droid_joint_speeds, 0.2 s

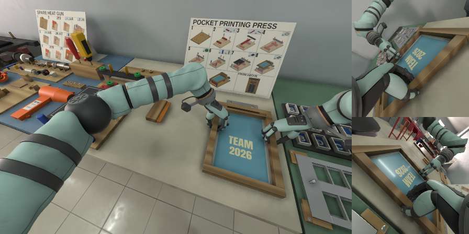R joints 70 94 -59 109 142 -64 -35, 486 -291 869, 0 0 -100, 27 96 0, 15, tips 13 26 104, 20 54 105, 5 53 105. L joints 99 24 -68 66 132 -78 -27, 537 -108 867, 0 0 -100, 27 96 0, 15, tips 13 -26 104, 20 -54 105, 5 -54 105. Torso joints 145. Base. Head 4 32. Camera 220 5 1253, 68 6 -73, 7 -100 -2

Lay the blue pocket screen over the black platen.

[0.10, 0.05, 0.05, 0.01, 0.10, -0.15, 0.11, 0.99, 0.000, 0.000, 0.000, 0.000, 0.000, 0.000, 0.000, 0.000, 0.000, 0.10, 0.03, 0.04, 0.00, 0.09, -0.10, 0.08, 1.00, 0.000, 0.000, 0.000, 0.000, 0.000, 0.000, 0.000, 0.000, 0.000, 0.000, 0.000, 0.000, 0.00, 0.00, 0.00]
